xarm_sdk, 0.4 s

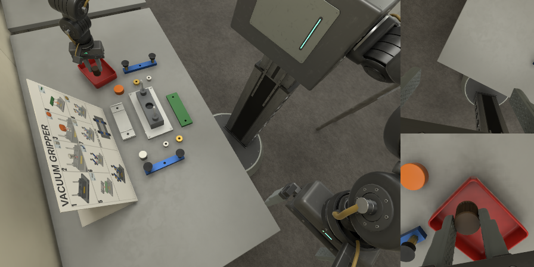R 532 -499 92, 0 0 -100, 86 -51 0, 29. L 533 342 434, 0 0 -100, 0 -100 0, 110. Base. Camera 714 206 840, -38 -25 -89, -73 67 12
right.set_servo_cartesian([531.9, -499.1, 92.5, -179.8, -0.1, 59.2])
right.set_gripper_position(221)
left.set_servo_cartesian([532.7, 342.0, 434.0, 180.0, 0.0, 0.0])
left.set_gripper_position(850)
base.move(0.0, 0.0, 0.0)

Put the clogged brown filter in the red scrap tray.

right.set_servo_cartesian([514.7, -546.0, 86.2, -180.0, 0.0, 59.2])
right.set_gripper_position(175)
left.set_servo_cartesian([532.6, 342.1, 434.1, 180.0, 0.0, 0.0])
